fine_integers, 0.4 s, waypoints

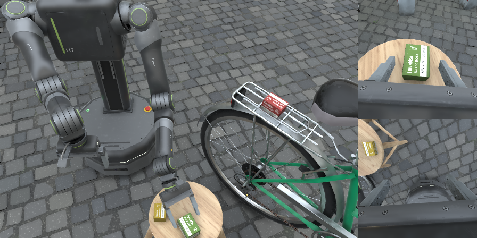R 621 70 753, 0 0 -100, 0 -100 0, 110. L 712 387 513, 68 36 -64, 47 -88 0, 85. Camera 1095 354 1508, -66 1 -75, 3 100 0
62054,7021,75344,31395,-9,-31,11000,71186,38654,51329,-25914,-6457,-12201,8541

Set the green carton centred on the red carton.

62043,7007,75345,31407,-6,-20,11000,73117,39686,48606,-25913,-6460,-12207,8542
